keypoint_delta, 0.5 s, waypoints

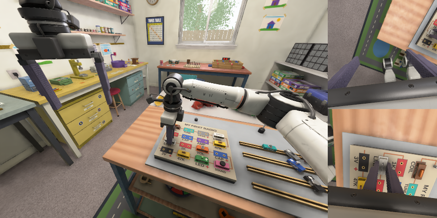R 29 380 350, -1 100 0, 32 0 95, 19. L -236 152 284, 0 100 0, 97 0 22, 128. Base. Camera 429, 0 53 85, 100 0 0

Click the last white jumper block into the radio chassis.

R499499500497500486507500514 L500500500 B500500500
